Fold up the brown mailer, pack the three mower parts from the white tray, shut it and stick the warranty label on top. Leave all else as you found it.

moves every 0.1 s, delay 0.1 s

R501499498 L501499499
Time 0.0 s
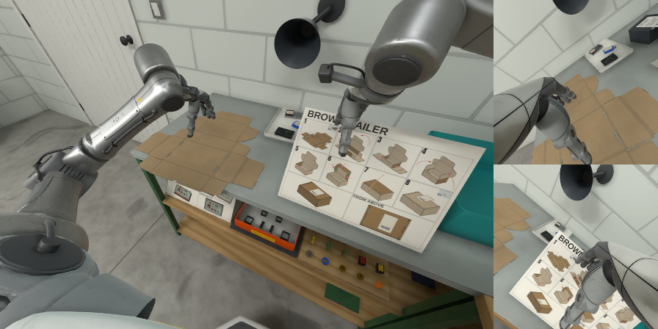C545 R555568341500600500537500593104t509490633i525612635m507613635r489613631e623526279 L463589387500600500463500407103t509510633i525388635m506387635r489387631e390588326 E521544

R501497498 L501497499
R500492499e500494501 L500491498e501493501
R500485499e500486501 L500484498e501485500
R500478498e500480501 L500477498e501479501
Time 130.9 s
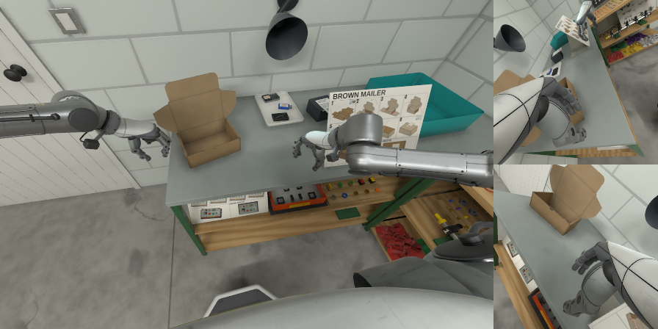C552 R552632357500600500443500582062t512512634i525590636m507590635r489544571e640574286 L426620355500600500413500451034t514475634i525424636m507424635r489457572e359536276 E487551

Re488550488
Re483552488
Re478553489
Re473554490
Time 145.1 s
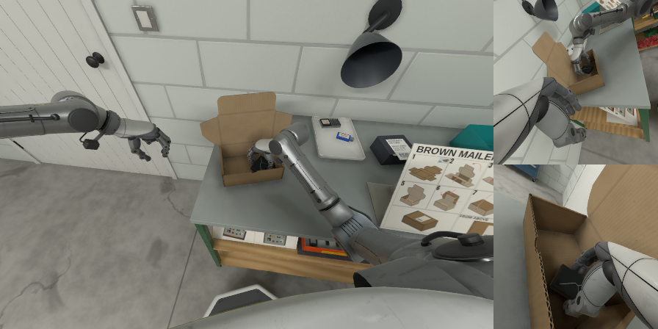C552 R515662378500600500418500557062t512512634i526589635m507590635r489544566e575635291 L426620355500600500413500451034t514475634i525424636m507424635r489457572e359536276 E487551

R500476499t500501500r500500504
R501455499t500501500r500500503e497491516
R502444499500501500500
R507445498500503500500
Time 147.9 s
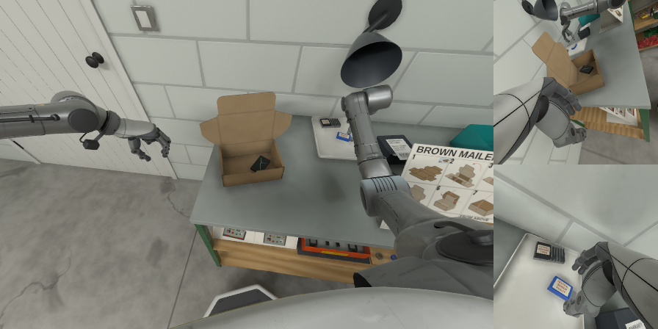C552 R616644417499600499544501590062t512512634i526590635m507590635r489543571e591615310 L426620355500600500413500451034t514475634i525424636m507424635r489457572e359536276 E487551

R500501500t500502500i500498500m500498500
R500513505501500499500t501505500i500495500m500495500
R500525509i500495500
R500528507501501499500t500501500i500499500m499500500
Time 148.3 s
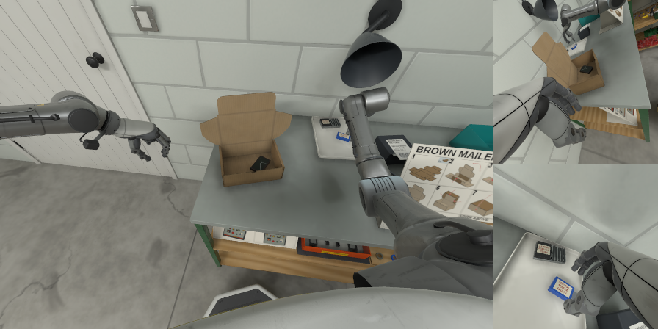C552 R617650419500600500544500590054t513516634i526586635m507586635r489543571e589615311 L426620355500600500413500451034t514475634i525424636m507424635r489457572e359536276 E487551

R499525503t500508500i500496500m499497500r500500499
R499522500t500500501i500499500m500499500r500500501
R500519499t500503500i500498500m500498500r500500501
R500511499t500498500
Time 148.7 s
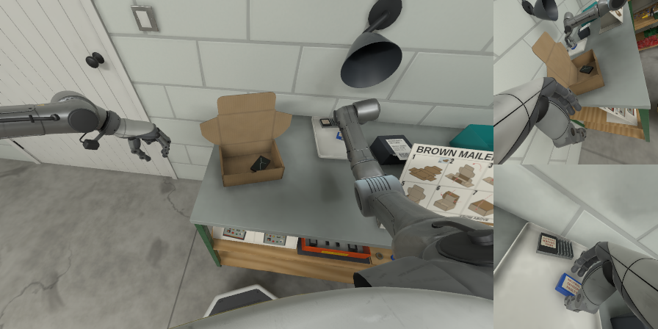C552 R617660420501600500545499589049t513519634i526584635m507585635r489543572e587616311 L426620355500600500413500451034t514475634i525424636m507424635r489457572e359536276 E487551

R500503499m500499500
hold
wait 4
R499498498
hold
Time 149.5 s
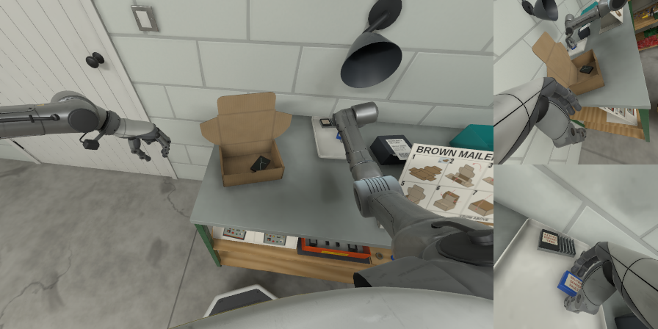C552 R616661420501600501545499589049t513518634i526583635m507584635r489543572e587616311 L426620355500600500413500451034t514475634i525424636m507424635r489457572e359536276 E487551

hold
hold
Rt501503500i500496500m500497500
Rt501505500i500495500m500495500
Ri500495500
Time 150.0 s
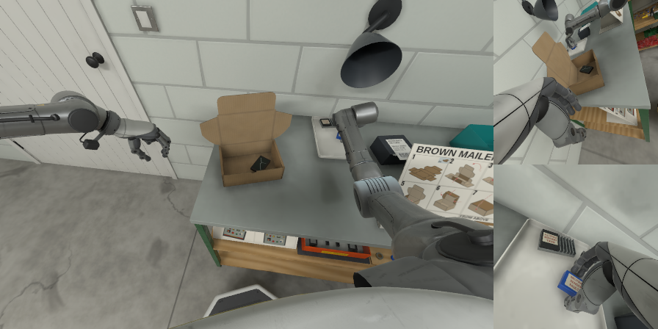C552 R616661420501600501545499589042t514522634i526579635m507580635r489543572e587616311 L426620355500600500413500451034t514475634i525424636m507424635r489457572e359536276 E487551

Rt501504500i500495500m500495500
Rt501504500i500495500m500495500
Rt501504500i500495500m500495500
Rt501504500i500495500m500495500
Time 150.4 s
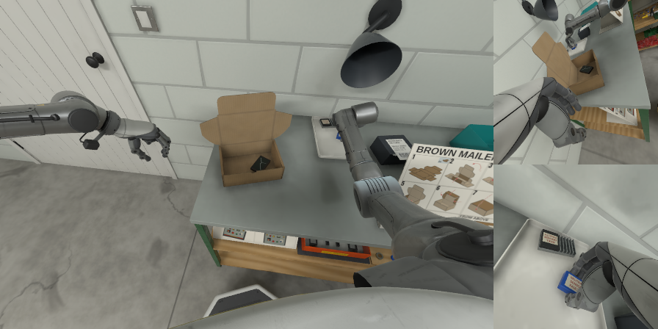C552 R616661420501600501545499589034t514525634i526574636m507575635r489543572e587616311 L426620355500600500413500451034t514475634i525424636m507424635r489457572e359536276 E487551

Ri500498499m500499499r500500499
Rt501513497i499494498m500495498r500500497
Rt502522494i499491497m500492497
Rt502525493i498489497m500490497r500500497
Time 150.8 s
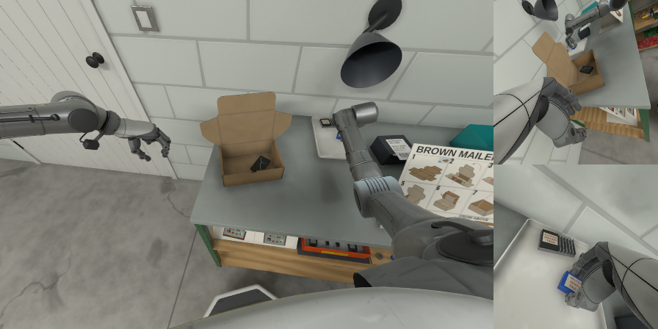C552 R616661420501600501545499589031t515526634i526573635m507574635r489543569e587616311 L426620355500600500413500451034t514475634i525424636m507424635r489457572e359536276 E487551

Rt502524493i498487497m499488496r500500497
Rt502523493r500500497
Rt502523493r500500497
Rt502524493r500501497
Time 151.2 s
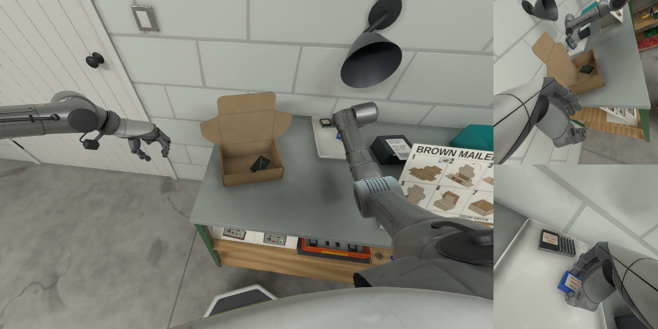C552 R616661420501600501545499589031t515527634i525573635m506574635r489543566e587616311 L426620355500600500413500451034t514475634i525424636m507424635r489457572e359536276 E487551

R500491499t502524493r500501497
R500479499t502524493r500501497
R497470492500499500500t502524493
R492467480500498500500t502524493r500501498
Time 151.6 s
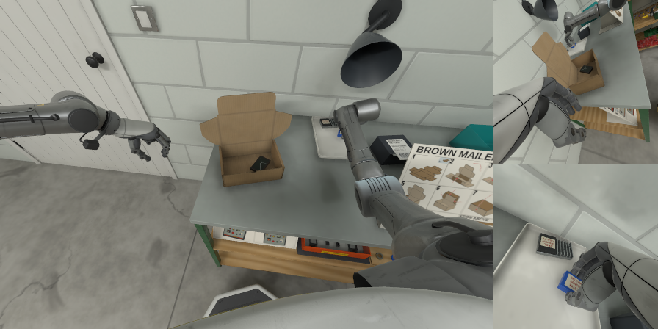C552 R616654419501600501544499590031t515527634i525573635m506574635r489545562e588616310 L426620355500600500413500451034t514475634i525424636m507424635r489457572e359536276 E487551

R486469469499497501500t501524493
R480473461499495501500t501524493r500502499
R473479459499492501500t501524493
R466485463499487501500t501524493
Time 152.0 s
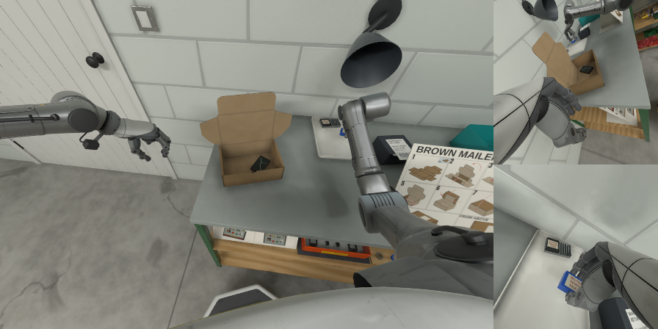C552 R608643405500600501538499593031t515527634i525573635m506574635r489547560e590624299 L426620355500600500413500451034t514475634i525424636m507424635r489457572e358536276 E487551

R461489468499484500500t501524493
R459493473499482500500t501524493
R459494476498481501500t501524493
R459495477498481501500t501524493
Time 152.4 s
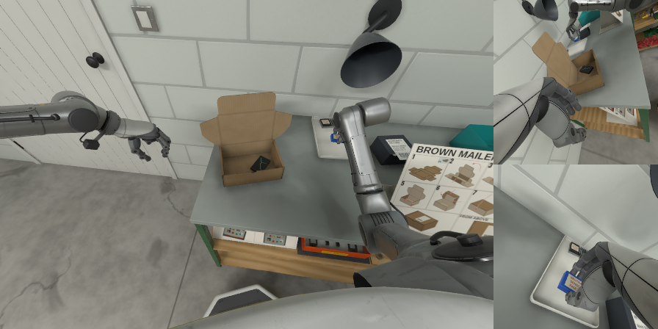C552 R589639392501600500510500599031t515527634i525573635m506574635r489547560e590630291 L426620355500600500413500451034t514475634i525424636m507424635r489457572e359536276 E487551

R459495478499481501500t501524493
R460495477500481501500t501524493
R460495476500481501500t501524493
R461494475499481500500t501524493
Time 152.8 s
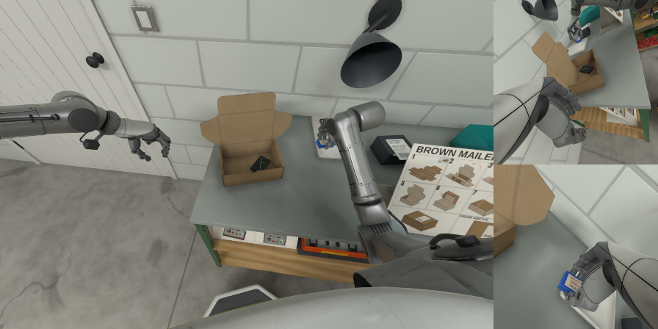C552 R572637383500600501483499598031t515527634i525573635m506574635r489547560e589633286 L426620355500600500413500451034t514475634i525424636m507424635r489457572e359536276 E487551

R464493473499481500500t500524493
R466492472499481501500t500524493
R464493476499481501500t500524493
R459495486499481501500t500524493
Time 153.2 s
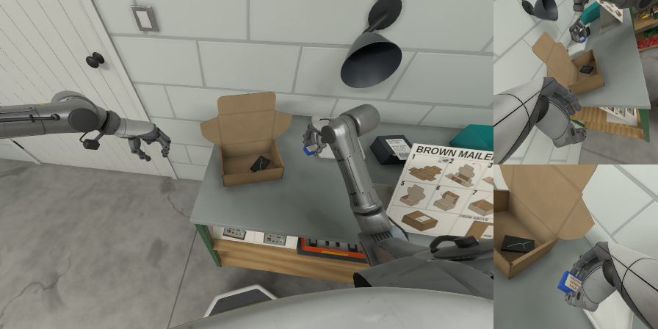C552 R556634373501600500456500590031t515527634i525573635m506574635r489547560e589634283 L426620355500600500413500451034t514475634i525424636m507424635r489457572e359536276 E487551

R453498495499481501500t500524493
R449500502500481501500t500524493
R447501505500481501500t500524493
R447501506500481501500t500524493e477495524
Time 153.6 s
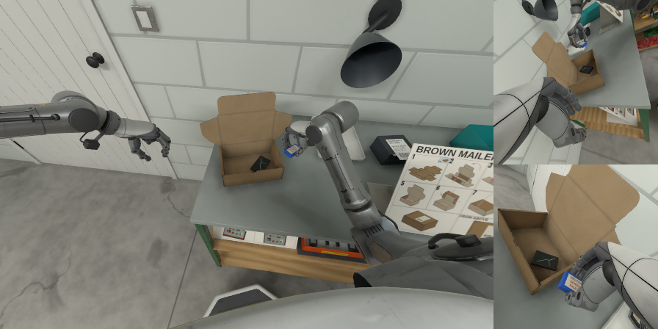C552 R537635374501600500436500577031t515527634i525573635m506574635r489547560e584632290 L426620355500600500413500451034t514475634i525424636m507424635r489457572e359536276 E487551

R447501506500481501500t500524493e475494525
R447501507500481501500t500524493e475491525
R459501506500486500500t500524493
R480500502501493500500t500524493
